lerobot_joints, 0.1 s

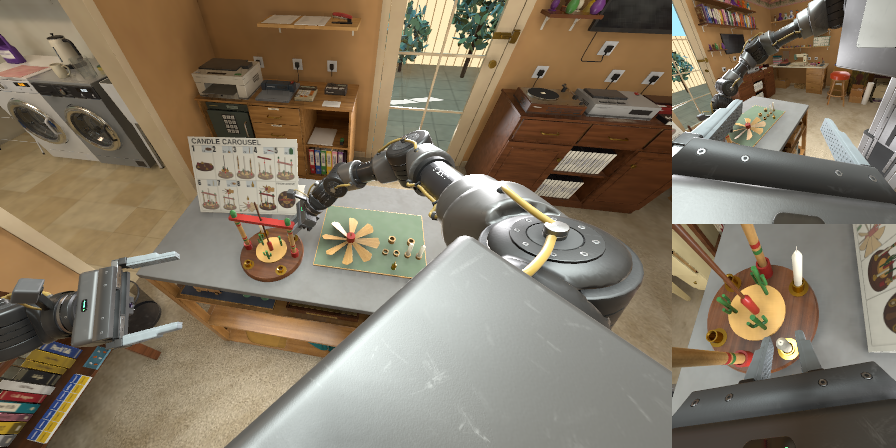R joints 69 40 -109 66 -19 18 -116, 639 -274 71, 32 56 -77, 86 -50 -1, 32. L joints 60 43 -70 106 -34 45 -142, 427 54 369, -37 -93 -7, -88 37 -29, 110. Torso joints 924. Base. Head -39 50. Camera 110 -49 756, 50 -41 -76, -64 -77 0
{"right_j1.pos": 69.4, "right_j2.pos": 39.7, "right_j3.pos": -109.0, "right_j4.pos": 66.0, "right_j5.pos": -19.3, "right_j6.pos": 18.1, "right_j7.pos": -116.1, "right_grip.pos": 29, "left_j1.pos": 60.4, "left_j2.pos": 42.6, "left_j3.pos": -70.2, "left_j4.pos": 105.7, "left_j5.pos": -33.6, "left_j6.pos": 44.7, "left_j7.pos": -141.6, "left_grip.pos": 100, "t1.pos": 924.4, "forward.pos": 0.0, "left.pos": 0.0, "turn_left.pos": 0.0, "pan.pos": -39.5, "tilt.pos": 49.9}

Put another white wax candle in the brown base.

{"right_j1.pos": 69.5, "right_j2.pos": 40.2, "right_j3.pos": -109.0, "right_j4.pos": 66.6, "right_j5.pos": -19.3, "right_j6.pos": 18.0, "right_j7.pos": -116.2, "right_grip.pos": 29, "left_j1.pos": 60.4, "left_j2.pos": 42.6, "left_j3.pos": -70.2, "left_j4.pos": 105.7, "left_j5.pos": -33.6, "left_j6.pos": 44.7, "left_j7.pos": -141.6, "left_grip.pos": 100, "t1.pos": 924.5, "forward.pos": 0.0, "left.pos": -0.1, "turn_left.pos": 0.0, "pan.pos": -39.5, "tilt.pos": 49.9}
